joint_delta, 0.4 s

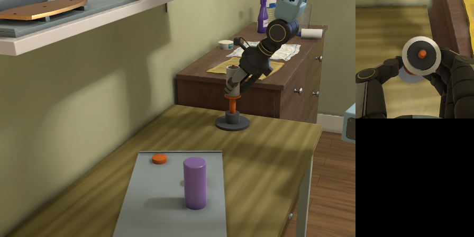R joints -1 22 -3 140 -6 -21 90, 644 -8 154, 63 1 -78, 7 -100 5, 47, tips 0 -34 175, 30 28 177, 0 37 179, -30 28 177. Torso joints 528. Camera -156 1271 675, 59 -71 -39, -78 -63 -4

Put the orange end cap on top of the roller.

R512447509514486533501512t500492501i500513501m500504499r500511501
